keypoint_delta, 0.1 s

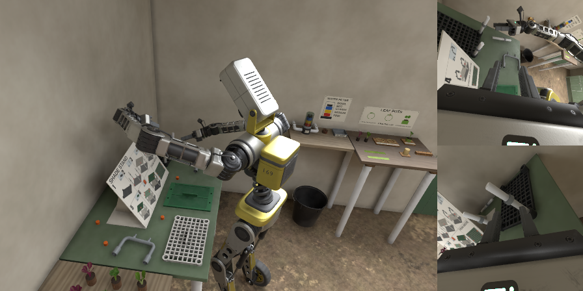R -161 962 1521, -94 31 -15, 6 57 82, 34. L -278 714 1225, 48 58 65, 86 -45 -24, 34. Base. Camera 1073, 4 55 84, 100 -6 0

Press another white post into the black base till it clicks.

R515517487490491532507512509 L500500500 B500500500
